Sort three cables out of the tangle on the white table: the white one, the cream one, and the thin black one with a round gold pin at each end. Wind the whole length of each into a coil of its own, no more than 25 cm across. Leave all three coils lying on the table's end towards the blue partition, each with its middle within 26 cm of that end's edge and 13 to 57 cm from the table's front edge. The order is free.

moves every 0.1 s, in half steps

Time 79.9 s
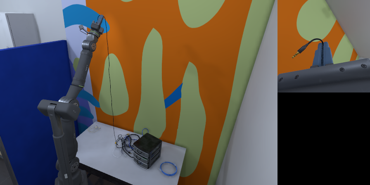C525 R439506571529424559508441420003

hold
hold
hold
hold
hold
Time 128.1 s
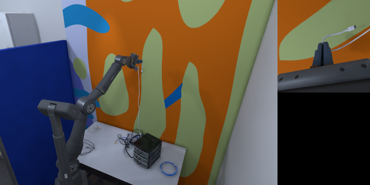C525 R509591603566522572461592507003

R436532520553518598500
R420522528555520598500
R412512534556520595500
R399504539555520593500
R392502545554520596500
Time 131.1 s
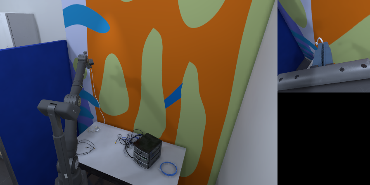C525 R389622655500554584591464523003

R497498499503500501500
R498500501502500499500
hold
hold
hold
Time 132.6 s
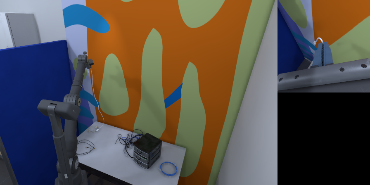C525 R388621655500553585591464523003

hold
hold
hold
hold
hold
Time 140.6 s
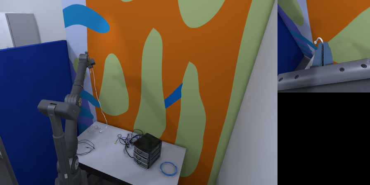C525 R393621653502556583591465522003

hold
hold
hold
hold
hold
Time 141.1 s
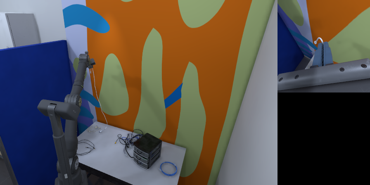C525 R393621653502556583591465522003

hold
hold
hold
hold
hold
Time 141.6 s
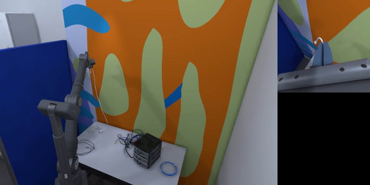C525 R393621653502556583591465522003

hold
hold
hold
hold
hold
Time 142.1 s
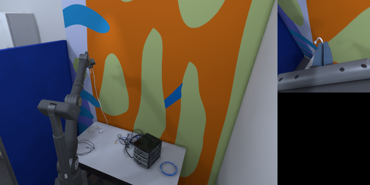C525 R393621653502556583591465522003

hold
hold
hold
hold
hold
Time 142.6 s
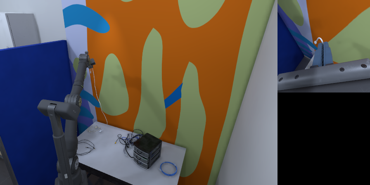C525 R393621653502556583591465522003

hold
hold
hold
hold
hold
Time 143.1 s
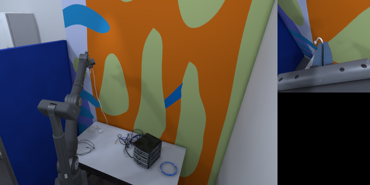C525 R393621653502556583591465522003

hold
hold
hold
hold
hold
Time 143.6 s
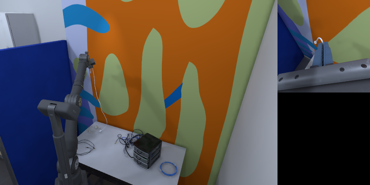C525 R393621653502556583591465522003

hold
hold
hold
hold
hold
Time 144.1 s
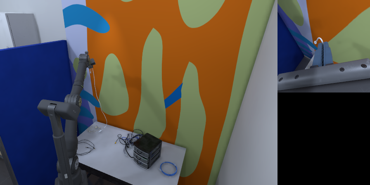C525 R393621653502556583591465522003

hold
hold
hold
hold
hold
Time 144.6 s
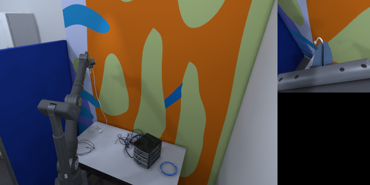C525 R393621653502556583591465522003

hold
hold
hold
hold
hold
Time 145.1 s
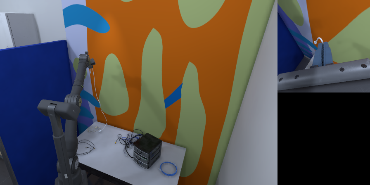C525 R393621653502556583591465522003

hold
hold
R500492500504500500500
R499482498507498496500
R493476495508486480500
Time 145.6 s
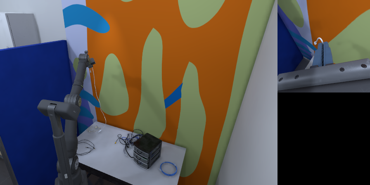C525 R393619653502553584590461522003

R487476493506474463500
R483476489505466448500
R481482485503458436500
R479490482500452426500
R481496481499448420500
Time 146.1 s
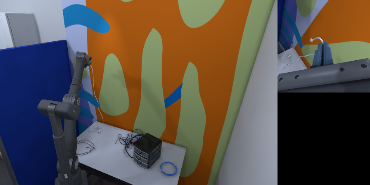C525 R388614649500552586540422547003

R484504479496446419500
R489510474494446420500
R493514474496446419500
R499516476498446418500
R505514475500446417500
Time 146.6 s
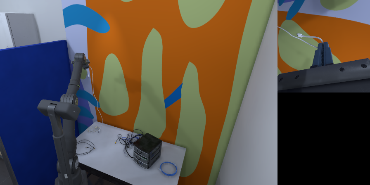C525 R386617643498556583452427548003

R506512477502446418500
R510510477501444416500
R515510481501446416500
R518506486501446416500
R517504489501448416500
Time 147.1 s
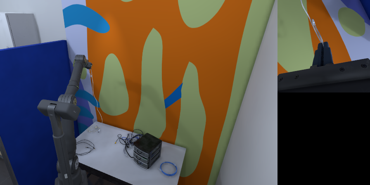C525 R389620638500556583401490507003

R519502493500448417500
R520496494500448417500
R521494501499446415500
R519492502500448417500
R518492509498448418500
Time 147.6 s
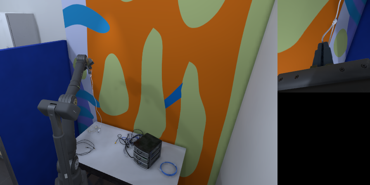C525 R394618637503556583430561462003

R514488511498446418500
R512488514497446416500
R506484512500444417500
R501486515498444418500
R498486514498444418500
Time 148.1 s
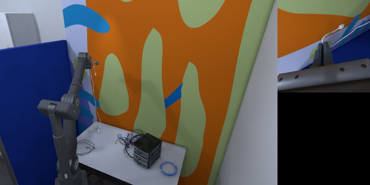C525 R396615640504556583515581444003

R492490515498444418500
R488492515498442418500
R481498512499442420500
R480508510501444423500
R480514506502452434500
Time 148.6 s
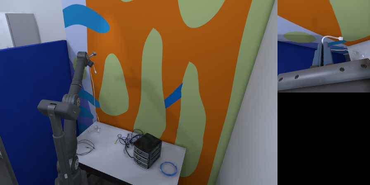C525 R392615644502556583587540472003

R485524506499462446500
R490526503500478469500
R496526502
R499522498
R502518499
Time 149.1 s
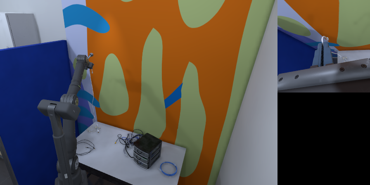C525 R391621644501556583596522484003

R502508499
hold
hold
hold
hold
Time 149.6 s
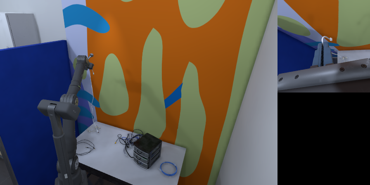C525 R391622644501556583596522484003

hold
hold
hold
hold
hold
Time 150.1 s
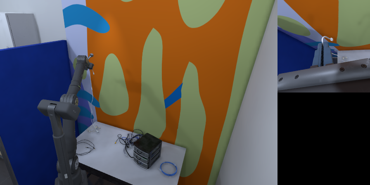C525 R391622644501556583596522484003

hold
hold
hold
hold
hold
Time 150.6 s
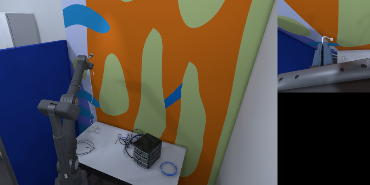C525 R391622644501556583596522484003

hold
hold
hold
hold
hold
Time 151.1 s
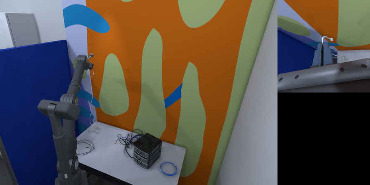C525 R391622644501556583596522484003

hold
hold
hold
hold
hold
